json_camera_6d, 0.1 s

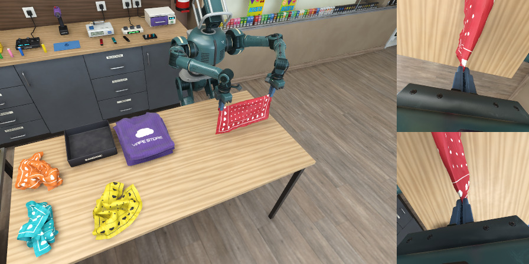R 127 -136 1354, -6 70 72, 43 67 -61, 2. L 445 -232 1472, -6 70 71, -42 -66 62, 3. Base. Camera 1102, 6 -69 -72
{"right": {"position": [0.127, -0.136, 1.354], "rotation": [0.902, -0.266, 0.340, 0.427, 0.667, -0.610], "gripper": 0.002}, "left": {"position": [0.445, -0.232, 1.472], "rotation": [-0.905, 0.265, -0.332, -0.421, -0.664, 0.618], "gripper": 0.003}, "base": [0.000, 0.000, 0.000]}

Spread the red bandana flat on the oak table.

{"right": {"position": [0.124, -0.128, 1.368], "rotation": [0.902, -0.266, 0.340, 0.427, 0.667, -0.611], "gripper": 0.000}, "left": {"position": [0.443, -0.222, 1.486], "rotation": [-0.905, 0.265, -0.332, -0.421, -0.663, 0.619], "gripper": 0.000}, "base": [0.000, 0.000, 0.000]}
